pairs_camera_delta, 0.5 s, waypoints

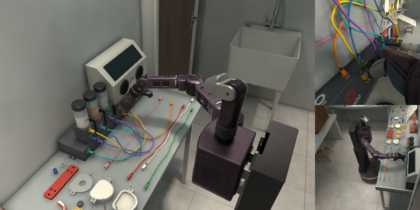R -186 19 1429, -47 32 82, -42 74 -53, 0, tips 17 30 105, 15 42 105, 6 36 57, -8 35 50, -18 34 46. Base. Camera 1012, 0 -79 -62

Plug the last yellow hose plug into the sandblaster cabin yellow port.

position x=-12 y=-5 z=+4 rotation rx=+0.3 ry=-0.3 rz=+0.5 thumb thumb_x=-4 thumb_y=+12 thumb_z=-4 index index_x=+1 index_y=-9 index_z=-3 middle middle_x=+0 middle_y=+0 middle_z=+0 ring ring_x=+0 ring_y=+0 ring_z=-1 little little_x=+0 little_y=+0 little_z=+0 | base forward=+0 left=+0 turn_left=+0.0
